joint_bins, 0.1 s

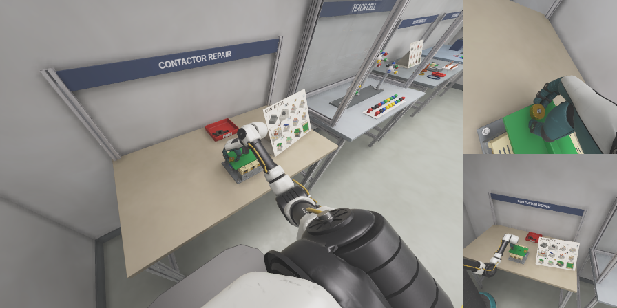R joints 22 28 92 50 -84 -35, 516 -331 115, 0 -1 -100, 77 64 -1, 27, tips 15 26 124, 24 68 125, 6 68 125, -10 42 57, -22 42 52. Torso joints 455. Base. Head -32 46. Camera 60 -48 709, 59 -36 -72, -52 -85 0

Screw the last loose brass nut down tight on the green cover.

144 124 106 133 107 89 72 128 128 128 128 128 128 128 128 128 128 128 128 128 128 128 128 128 128 128 128 128
